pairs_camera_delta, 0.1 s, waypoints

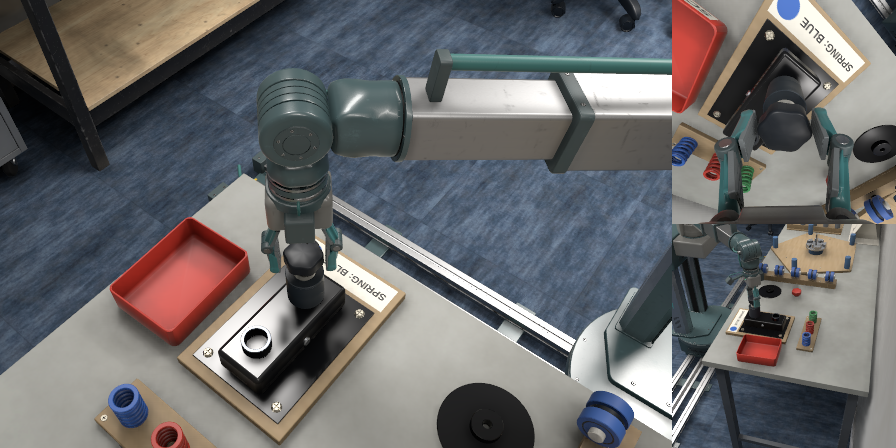R -40 42 786, 0 63 78, 100 -4 3, 55. Camera 782, 0 -62 -78

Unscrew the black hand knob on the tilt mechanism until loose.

position x=+0 y=+0 z=+0 rotation rx=+0.0 ry=+35.8 rz=+44.9
